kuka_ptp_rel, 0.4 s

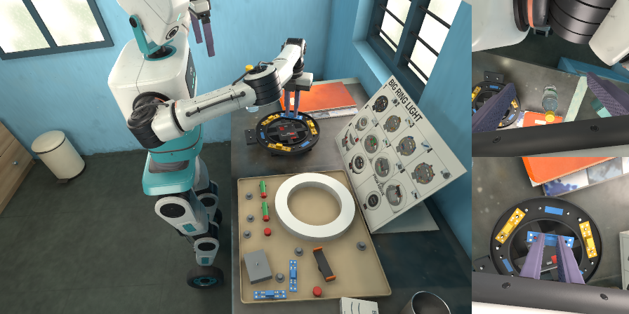R joints 101 -3 -104 67 -73 82 3, 485 56 106, -1 -1 -100, 90 -44 -1, 21. L joints 133 58 -69 132 -31 111 -69, 184 223 342, 0 0 -100, -35 94 0, 128. Torso joints 405. Base. Camera 294 -822 789, -4 70 -71, 99 -6 -11

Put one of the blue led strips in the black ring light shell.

R: PTP_REL {A1 -3.00, A2 -9.13, A3 -0.12, A4 -14.11, A5 -0.25, A6 0.87, A7 -3.14}
R: GRIP(0.0)
L: PTP_REL {A1 -0.02, A2 0.06, A3 0.01, A4 0.02, A5 -0.01, A6 0.02, A7 -0.04}
